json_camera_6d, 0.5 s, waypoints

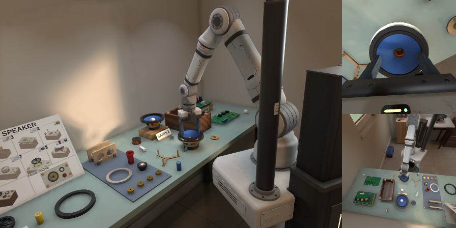R 100 92 1228, 7 94 33, 95 -16 25, 78. Base. Camera 1394, -8 -94 -33
{"arm": {"position": [0.100, 0.092, 1.228], "rotation": [-0.289, -0.296, 0.911, 0.955, -0.162, 0.250], "gripper": 0.078}, "base": [0.000, 0.000, 0.000]}

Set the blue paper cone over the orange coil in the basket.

{"arm": {"position": [0.101, 0.105, 1.232], "rotation": [-0.289, -0.296, 0.911, 0.955, -0.162, 0.250], "gripper": 0.082}, "base": [0.000, 0.000, 0.000]}
